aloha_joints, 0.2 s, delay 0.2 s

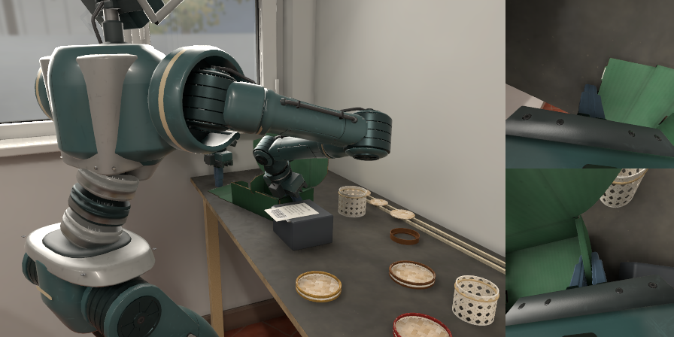R joints 72 39 -103 117 34 -79 100, 455 -147 38, 52 -10 -85, -19 -98 0, 9. L joints 52 33 -57 79 57 -93 25, 520 224 12, 0 1 -100, -18 -98 -1, 0. Torso joints 342. Base. Camera -417 -701 454, 74 61 -29, 63 -78 -2
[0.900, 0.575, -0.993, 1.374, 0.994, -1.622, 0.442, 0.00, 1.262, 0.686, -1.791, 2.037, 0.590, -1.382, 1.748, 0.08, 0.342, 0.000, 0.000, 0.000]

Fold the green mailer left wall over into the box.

[0.900, 0.555, -0.998, 1.378, 0.985, -1.627, 0.464, 0.03, 1.255, 0.683, -1.797, 2.029, 0.580, -1.373, 1.751, 0.06, 0.342, 0.000, 0.000, 0.000]
